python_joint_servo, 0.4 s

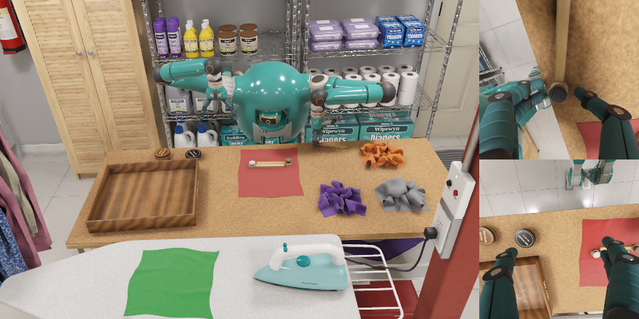R joints 155 91 -84 120 128 -104 -24, 370 -237 193, 0 0 -100, 0 100 0, 126, tips 0 -75 146, 12 74 147, -12 74 147. L joints 112 84 -61 141 -69 93 69, 329 199 24, -7 3 -100, 96 -27 -8, 46, tips 0 32 145, 12 -31 146, -12 -31 146. Torso joints 333. Base. Camera 1967 -32 1102, -81 -6 -58, -4 100 -5
right.servo_j([2.701, 1.588, -1.470, 2.103, 2.232, -1.817, -0.416])
right.gripper.move(0.126)
right.move_thumb(0.000, -0.075, 0.146)
right.move_index(0.012, 0.074, 0.147)
right.move_middle(-0.012, 0.074, 0.147)
left.servo_j([1.959, 1.465, -1.071, 2.465, -1.205, 1.620, 1.208])
left.gripper.move(0.046)
left.move_thumb(0.000, 0.032, 0.145)
left.move_index(0.012, -0.031, 0.146)
left.move_middle(-0.012, -0.031, 0.146)
torso.move(0.333)
base.move(0.000, 0.000, 0.000)

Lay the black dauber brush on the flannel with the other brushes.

left.servo_j([1.952, 1.461, -1.076, 2.460, -1.207, 1.620, 1.207])
left.gripper.move(0.042)
left.move_thumb(0.000, 0.028, 0.145)
left.move_index(0.012, -0.027, 0.146)
left.move_middle(-0.012, -0.027, 0.146)
